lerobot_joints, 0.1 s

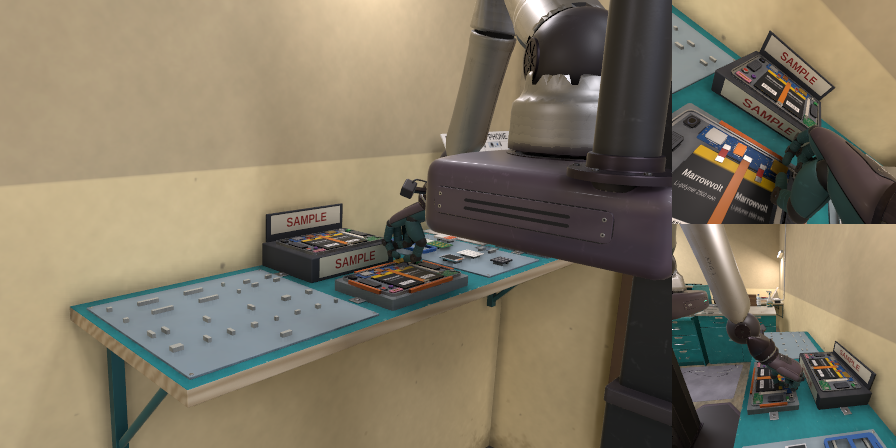R joints 44 61 8 104 -47 -21 11, 495 -237 26, 0 0 -100, 100 -7 0, 5, tips 19 32 107, 19 59 108, 6 45 64, -10 42 57, -22 41 52. Torso joints 826. Base. Camera -255 677 355, 70 -68 -21, -69 -72 3
{"j1.pos": 43.9, "j2.pos": 60.9, "j3.pos": 7.6, "j4.pos": 103.6, "j5.pos": -46.9, "j6.pos": -21.0, "j7.pos": 11.5, "grip.pos": 5, "thumb_x.pos": 18.6, "thumb_y.pos": 32.2, "thumb_z.pos": 107.1, "index_x.pos": 19.1, "index_y.pos": 58.7, "index_z.pos": 107.6, "middle_x.pos": 6.4, "middle_y.pos": 44.9, "middle_z.pos": 64.2, "ring_x.pos": -10.2, "ring_y.pos": 42.2, "ring_z.pos": 57.0, "little_x.pos": -21.7, "little_y.pos": 41.1, "little_z.pos": 52.0, "t1.pos": 826.4, "forward.pos": 0.0, "left.pos": 0.0, "turn_left.pos": 0.0}

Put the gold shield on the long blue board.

{"j1.pos": 43.6, "j2.pos": 60.8, "j3.pos": 7.4, "j4.pos": 103.8, "j5.pos": -46.5, "j6.pos": -21.2, "j7.pos": 11.3, "grip.pos": 0, "thumb_x.pos": 18.5, "thumb_y.pos": 34.8, "thumb_z.pos": 105.5, "index_x.pos": 19.7, "index_y.pos": 54.3, "index_z.pos": 105.4, "middle_x.pos": 6.5, "middle_y.pos": 45.0, "middle_z.pos": 64.2, "ring_x.pos": -10.3, "ring_y.pos": 42.4, "ring_z.pos": 56.7, "little_x.pos": -21.4, "little_y.pos": 41.0, "little_z.pos": 52.0, "t1.pos": 826.4, "forward.pos": 0.0, "left.pos": 0.1, "turn_left.pos": 0.0}
